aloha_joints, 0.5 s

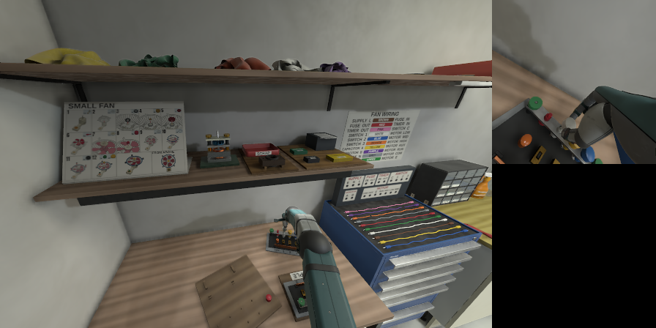R joints 9 71 48 24 0, 827 -109 94, 0 0 -100, 99 -16 0, 9, tips 15 30 124, 15 65 125, 6 45 63. Torso joints 704. Base. Camera 32 169 872, 92 -4 -39, -4 -100 0
[0.160, 1.239, 0.840, 0.416, -0.003, 0.10, 0.015, 0.030, 0.124, 0.015, 0.065, 0.125, 0.006, 0.045, 0.063, 0.704, 0.000, 0.000, 0.000]

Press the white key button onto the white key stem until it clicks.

[0.159, 1.249, 0.854, 0.391, -0.003, 0.00, 0.016, 0.045, 0.120, 0.017, 0.051, 0.121, 0.006, 0.044, 0.063, 0.704, 0.000, 0.000, 0.000]
